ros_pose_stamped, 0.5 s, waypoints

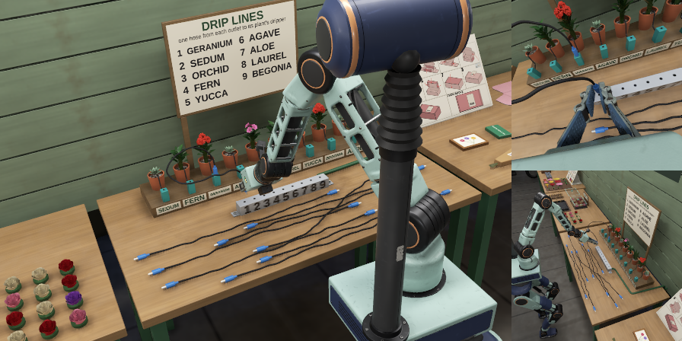R 608 168 108, 76 5 -65, 5 -100 -2, 13. Base. Camera -688 583 984, 81 -28 -52, -37 -93 -8
pose: {position: {x: 0.6075, y: 0.1676, z: 0.1083}, orientation: {x: -0.908, y: -0.017, z: -0.419, w: 0.019}}
gripper: {position: 0.0126}
base: {forward: 0.0000, left: 0.0000, turn_left: 0.000}

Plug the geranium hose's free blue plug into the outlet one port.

pose: {position: {x: 0.6167, y: 0.1730, z: 0.0910}, orientation: {x: -0.907, y: -0.018, z: -0.420, w: 0.022}}
gripper: {position: 0.0000}
